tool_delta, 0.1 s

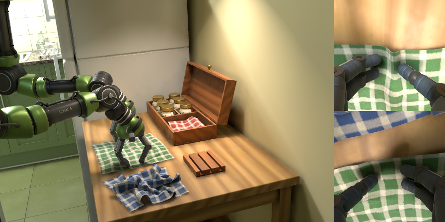R -143 505 982, 0 100 0, -97 0 -25, 32, tips 0 -25 145, 12 24 146, -12 24 146. L -191 507 1167, -2 100 -1, 97 2 26, 24, tips 0 20 143, 12 -20 145, -12 -21 145. Base. Camera 522, -2 33 94, 100 7 0

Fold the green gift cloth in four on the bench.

R500501503500500500484t500514496i500490498m500489498 L500500501501500500510t500506502i500496502m500498502 B500500500
